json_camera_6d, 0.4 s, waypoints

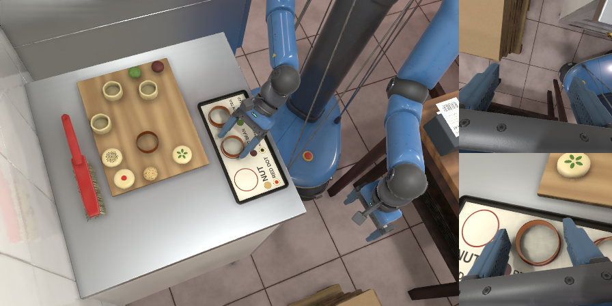R 11 -25 1153, -59 72 37, -71 -68 19, 72. L 331 164 1059, -15 48 87, -42 -82 38, 94. Base. Camera 1986, 10 -37 -92
{"right": {"position": [0.011, -0.025, 1.153], "rotation": [-0.391, 0.148, -0.908, -0.708, -0.679, 0.195], "gripper": 0.072}, "left": {"position": [0.331, 0.164, 1.059], "rotation": [-0.896, 0.306, -0.321, -0.418, -0.824, 0.382], "gripper": 0.094}, "base": [0.000, 0.000, 0.000]}

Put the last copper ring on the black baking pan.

{"right": {"position": [-0.002, -0.036, 1.127], "rotation": [-0.390, 0.137, -0.910, -0.702, -0.683, 0.199], "gripper": 0.072}, "left": {"position": [0.331, 0.164, 1.059], "rotation": [-0.896, 0.306, -0.321, -0.418, -0.824, 0.382], "gripper": 0.094}, "base": [0.000, 0.000, 0.000]}
